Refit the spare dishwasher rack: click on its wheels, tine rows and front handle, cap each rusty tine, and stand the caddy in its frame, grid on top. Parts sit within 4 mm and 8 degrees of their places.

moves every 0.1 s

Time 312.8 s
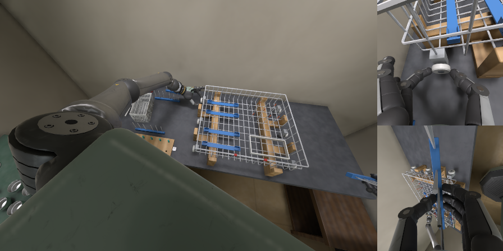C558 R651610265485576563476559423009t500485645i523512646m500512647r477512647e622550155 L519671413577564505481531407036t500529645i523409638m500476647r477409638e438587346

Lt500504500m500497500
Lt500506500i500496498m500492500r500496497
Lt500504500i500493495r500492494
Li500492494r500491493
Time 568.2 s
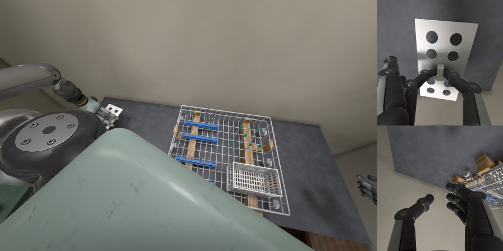C558 R653616266486577563409515461025t500478645i523520647m500521646r477520647e624553158 L378647357508599508409504542009t500514644i523411640m500488646r477418644e367544284

L558470494504510500500e498498489
L559474499504511500500e500499502
L561476504504511500500e502501514
L561480508504511501500e506504527
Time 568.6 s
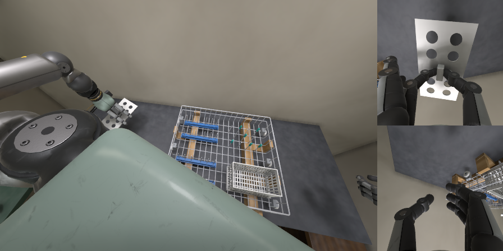C558 R653616266486576563409515461025t500478645i523520647m500521646r477520647e624553158 L405635357508599514417499556009t500514644i523411640m500488646r477418644e367544285

L560484511503510501500e508506536
L562486512503511501500e511510543
L562487510503511502500e517510549
L562489506502510502500
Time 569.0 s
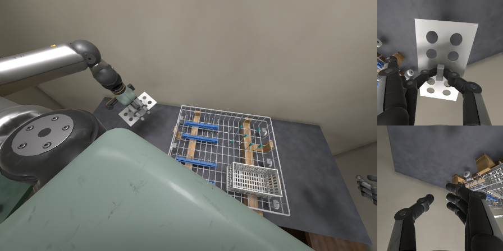C558 R653616266486577563409515461025t500478645i523520647m500521646r477520647e624553157 L432629362508598518427494569009t500514644i523411640m500488646r477418644e372547303

L563491501502510502500
L563495495501510502500
L564497489501511502500
Re500500500 L559498485501510502500e545497550
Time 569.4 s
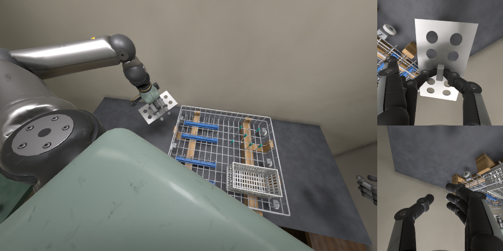C558 R653616266486577563409515461025t500478645i523520647m500521646r477520647e624553157 L460626361508598518440490579009t500514644i523411640m500488646r477418644e386549327

Re500500500 L556499482500510502500e549488547
L556498479500510503500e556481544
Re501500501 L557499474499510503500e565474540
L558498471499511503500e573465534
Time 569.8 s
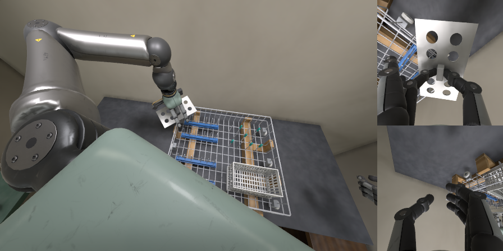C558 R653615266486577563409515461025t500478645i523520647m500521646r477520647e623554157 L486625352506598517453488587009t500514644i523411640m500488646r477418644e411541346

L557499470498511502500e577457523
L554500467497510502500e581458512
L552499464497510502500e577469505
L550499460497511502500
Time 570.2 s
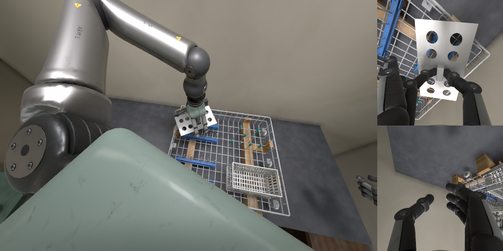C558 R653616266486577563409515461025t500478645i523520647m500521646r477520647e623554157 L510626338504599513467489594009t500514644i523411640m500488646r477418644e445524352

L546499457497511502500
L543499453496511502500
L540500451495511502500
L537500449495511501500e556501484
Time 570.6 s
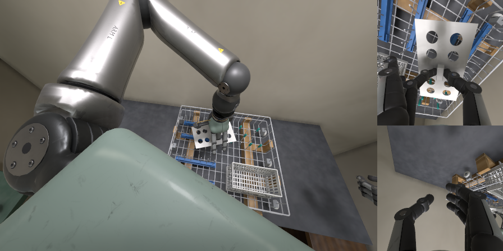C558 R652616266486577563409515461025t500478645i523520647m500521646r477520647e623554157 L530626318502600507484493598009t500514644i523411640m500488646r477418644e473524350

L536499447495511501500e555499479
L536499447495511501500
L537500448494511501500
L540500450494511501500
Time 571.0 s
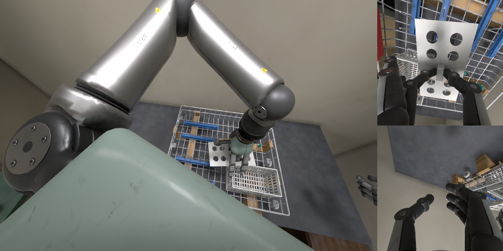C558 R652616266486576563409515461025t500478645i523520647m500521646r477520647e623554157 L547626295500600499500501600009t500514644i523411640m500488646r477418644e496525340

L542501454494511501500
L540503462495509500500
L536505470495508500500e532507471
L527506479497505499500
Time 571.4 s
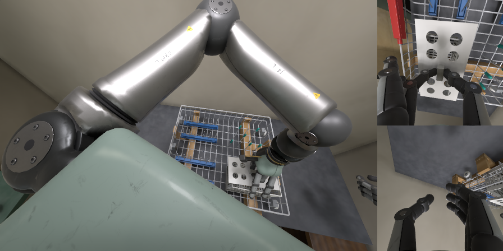C558 R652616266486577563409515461025t500478645i523520647m500521646r477520647e622554157 L565628277498600491515509599009t500514644i523411640m500488646r477418644e513528327

L517505488499502499500
L508503495
hold
hold
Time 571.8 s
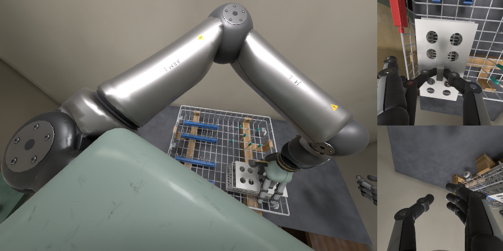C558 R652616266486577563409515461025t500478645i523520647m500521646r477520647e622554157 L570630274498600491517510598009t500514644i523411640m500488646r477418644e517530323

hold
hold
hold
L497499500
hold
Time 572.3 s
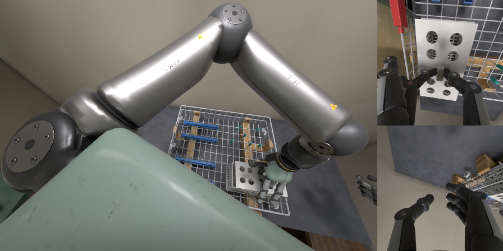C558 R652616266486576563409515461025t500478645i523520647m500521646r477520647e622554157 L570630274498600491516510598009t500514644i523411640m500488646r477418644e517530324

hold
hold
L497501501
L495502501
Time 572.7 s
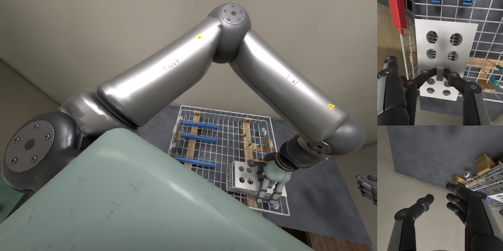C558 R652616266486576563409515461025t500478645i523520647m500521646r477520647e622554157 L569630275498600491516510598009t500514644i523411640m500488646r477418644e517530324

L494503501
L495503502500501499500
L496501501
hold
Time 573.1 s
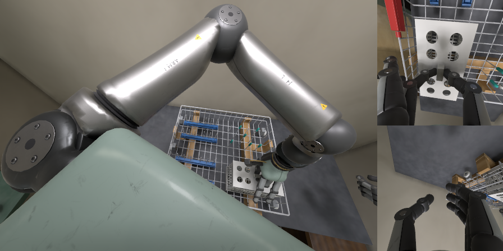C558 R652616266486577563409515461025t500478645i523520647m500521646r477520647e622554157 L568632275499600490517510598009t500514644i523411640m500488646r477418644e516531325

hold
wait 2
L499499500503500501500
L499498500506499503500
L498500499505499502500
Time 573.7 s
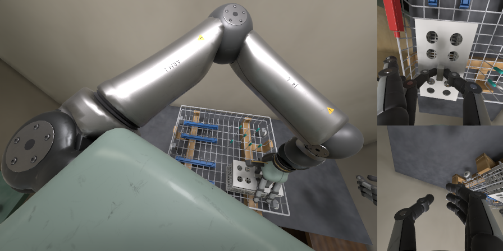C558 R652616266486577563409515461025t500478645i523520647m500521646r477520647e623554157 L568631275497600495517506598009t500514644i523411640m500488646r477418644e518530322

L499503498502500501500
L500503497
L500502497
L499502498498500499500
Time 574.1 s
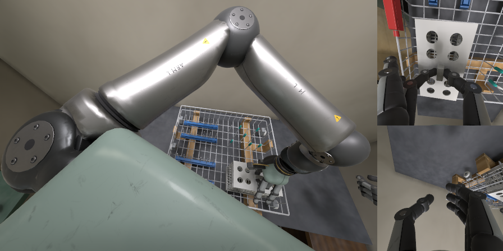C558 R652616266486577563409515461025t500478645i523520647m500521646r477520647e622554157 L569633274496600497517504599009t500514644i523411640m500488646r477418644e520530320

L498504500496500498500
L498504502496500498500
L498504502496500498500
L498503501
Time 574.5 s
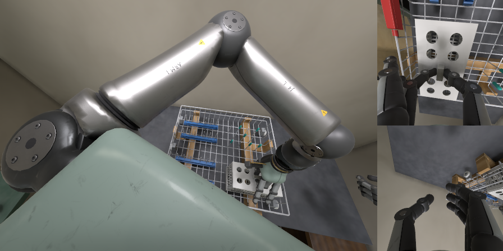C558 R652616266486577563409515461025t500478645i523520647m500521646r477520647e622554157 L569635275498600491517509598009t500514644i523411640m500488646r477418644e517533324

L498502500499500499500
hold
hold
L498500500
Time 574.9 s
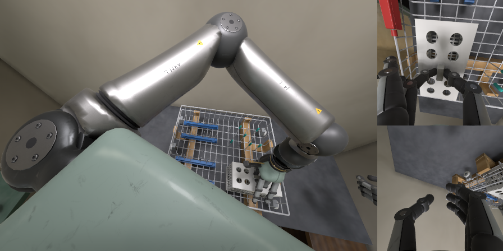C558 R652616266486576563409515461025t500478645i523520647m500521646r477520647e622554157 L569635275499599490517510598009t500514644i523411640m500488646r477418644e517533325

hold
Lt500491496m500514494
Lt500497499m500505498
Lt500501500m500499500
hold
Lt500502500
Lm500500499
Lt500504500m500498499
Lt500509501i500496497m500492500r500493496
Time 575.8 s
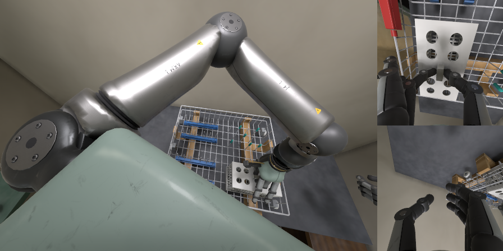C558 R652616266486576563409515461025t500478645i523520647m500521646r477520647e622554157 L568635275499599490517510598014t500516644i523411640m500485646r477418644e516533325

Lt500512501i500493495m500491500r500488493
Lt500512501i500490492m500494500r500485490
Lt500512501i500490492r500487490
Lt500510501i500495496r500491493
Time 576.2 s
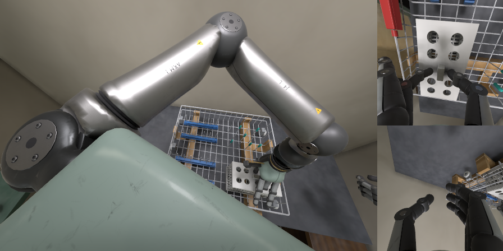C558 R652616266486576563409515461025t500478645i523520647m500521646r477520647e623554157 L569635275499599490517510598029t500525644i523403634m500478646r477405636e517533325

L498500501r500493494
L498494501t500507502i500496496
L499484500t500505502
L499470499t500497501i500497497r500496496
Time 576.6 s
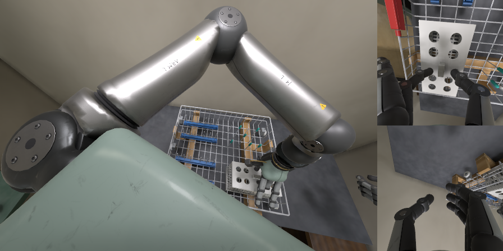C558 R652616266486577563409515461025t500478645i523520647m500521646r477520647e622554157 L568630275499599490517510598036t500532645i523401632m500478646r477401633e516531325

L498459499t500493500i500496496
L498455499i500496496
L497459500e494474495
L498470500
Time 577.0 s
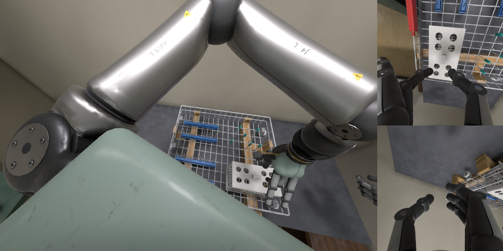C558 R652616266486576563409515461025t500478645i523520647m500521646r477520647e623554157 L568613275499599490517510598030t500525645i523401632m500478646r477402633e512521325

L499480500
L499490500
hold
hold
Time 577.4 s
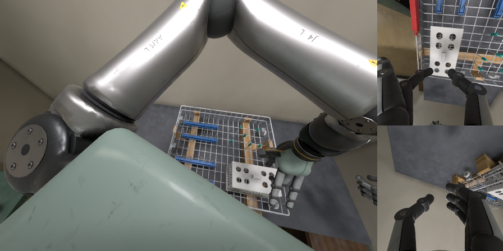C558 R652616266486576563409515461025t500478645i523520647m500521646r477520647e622554157 L568609275499599490517510598029t500525645i523401633m500478646r477402633e511518325

hold
hold
hold
hold
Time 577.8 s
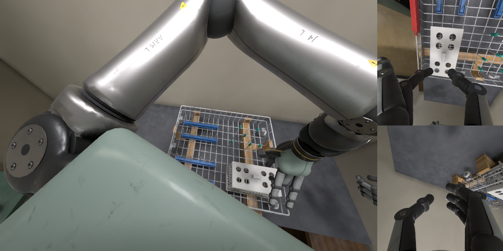C558 R652616266486576563409515461025t500478645i523520647m500521646r477520647e622554157 L568609275499599490517510598029t500525645i523401633m500478646r477402633e511518325

hold
hold
hold
hold
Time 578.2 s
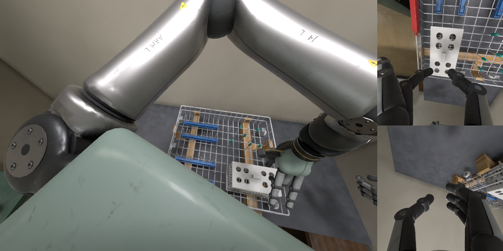C558 R652616266486576563409515461025t500478645i523520647m500521646r477520647e622554157 L568609275499599490517510598029t500525645i523401633m500478646r477402633e511518325

done
